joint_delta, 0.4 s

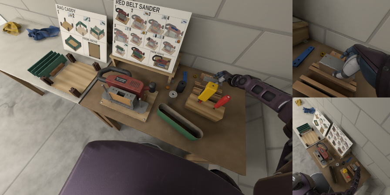R joints 73 44 -104 59 108 -15 17, 643 -242 81, 9 42 -90, 99 -9 6, 32, tips 13 9 105, 13 70 106, 5 36 62, -8 34 54, -18 32 49. Torso joints 723. Base. Head 19 61. Camera 113 18 626, 45 15 -88, 32 -95 0

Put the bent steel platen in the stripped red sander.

R491496513487509490482501t500500500i500500500m500500500r500500501l500501501 B500500500
